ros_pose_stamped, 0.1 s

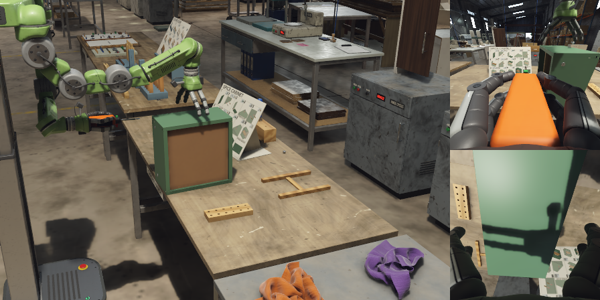R 650 -182 327, 0 0 -100, -21 98 1, 126, tips 18 -98 130, 18 98 132, -18 96 132, -18 -98 132. L 328 -38 269, 99 9 -5, 9 -100 -2, 34, tips 18 26 146, 18 -24 146, -18 -25 146, -18 26 146. Base. Camera 116 -2129 988, 30 87 -39, 94 -33 0
right_pose: {position: {x: 0.6496, y: -0.1824, z: 0.3268}, orientation: {x: 0.105, y: -0.994, z: -0.002, w: 0.002}}
right_gripper: {position: 0.1261}
right_thumb: {thumb_x: 0.0182, thumb_y: -0.0976, thumb_z: 0.1302}
right_index: {index_x: 0.0184, index_y: 0.0975, index_z: 0.1317}
right_middle: {middle_x: -0.0184, middle_y: 0.0963, middle_z: 0.1323}
right_ring: {ring_x: -0.0184, ring_y: -0.0978, ring_z: 0.1315}
left_pose: {position: {x: 0.3279, y: -0.0378, z: 0.2691}, orientation: {x: -0.725, y: -0.026, z: -0.687, w: 0.040}}
left_gripper: {position: 0.0340}
left_thumb: {thumb_x: 0.0184, thumb_y: 0.0258, thumb_z: 0.1456}
left_index: {index_x: 0.0184, index_y: -0.0243, index_z: 0.1457}
left_middle: {middle_x: -0.0184, middle_y: -0.0250, middle_z: 0.1457}
left_ring: {ring_x: -0.0184, ring_y: 0.0260, ring_z: 0.1457}
base: {forward: 0.0000, left: 0.0000, turn_left: 0.000}

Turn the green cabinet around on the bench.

right_pose: {position: {x: 0.6493, y: -0.1866, z: 0.3271}, orientation: {x: 0.051, y: -0.999, z: -0.002, w: 0.001}}
right_thumb: {thumb_x: 0.0182, thumb_y: -0.0969, thumb_z: 0.1304}
right_index: {index_x: 0.0184, index_y: 0.0981, index_z: 0.1311}
right_middle: {middle_x: -0.0184, middle_y: 0.0976, middle_z: 0.1312}
right_ring: {ring_x: -0.0184, ring_y: -0.0980, ring_z: 0.1313}
left_pose: {position: {x: 0.3278, y: -0.0380, z: 0.2699}, orientation: {x: -0.726, y: -0.026, z: -0.686, w: 0.039}}
left_gripper: {position: 0.0194}
left_thumb: {thumb_x: 0.0177, thumb_y: -0.0051, thumb_z: 0.1318}
left_index: {index_x: 0.0194, index_y: 0.0175, index_z: 0.1237}
left_middle: {middle_x: -0.0174, middle_y: 0.0181, middle_z: 0.1231}
left_ring: {ring_x: -0.0174, ring_y: -0.0179, ring_z: 0.1207}
